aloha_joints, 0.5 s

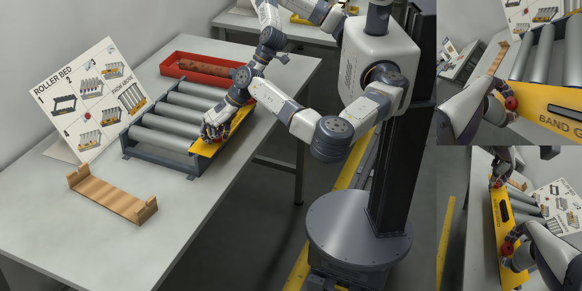R joints 118 25 -105 120 -106 64 -102, 468 10 107, 0 -1 -100, 92 39 -1, 36, tips 15 21 125, 24 72 126, 6 73 126, -10 40 66, -22 40 59. L joints 95 49 -85 107 62 -85 70, 594 216 107, 0 -1 -100, -98 -21 0, 36, tips 15 -21 125, 24 -72 126, 6 -73 125, -10 -40 66, -21 -39 59. Torso joints 571. Base. Camera 626 1477 1032, -2 -80 -60, -100 7 -5
[1.664, 0.857, -1.477, 1.866, 1.076, -1.481, 1.222, 0.38, 0.015, -0.021, 0.125, 0.024, -0.072, 0.126, 0.006, -0.073, 0.125, -0.010, -0.040, 0.066, -0.021, -0.039, 0.059, 2.058, 0.443, -1.839, 2.089, -1.852, 1.122, -1.778, 0.38, 0.015, 0.021, 0.125, 0.024, 0.072, 0.126, 0.006, 0.073, 0.126, -0.010, 0.040, 0.066, -0.022, 0.040, 0.059, 0.571, 0.000, 0.000, 0.000]

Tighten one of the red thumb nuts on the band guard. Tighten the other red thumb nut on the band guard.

[1.728, 0.756, -1.561, 1.821, 1.065, -1.682, 1.587, 0.11, 0.017, -0.043, 0.120, 0.022, -0.058, 0.123, 0.006, -0.060, 0.123, -0.010, -0.041, 0.065, -0.021, -0.039, 0.058, 2.026, 0.525, -1.839, 2.057, -1.736, 0.914, -2.232, 0.10, 0.016, 0.044, 0.119, 0.022, 0.056, 0.122, 0.006, 0.060, 0.122, -0.010, 0.041, 0.064, -0.021, 0.040, 0.058, 0.571, 0.000, 0.000, 0.000]
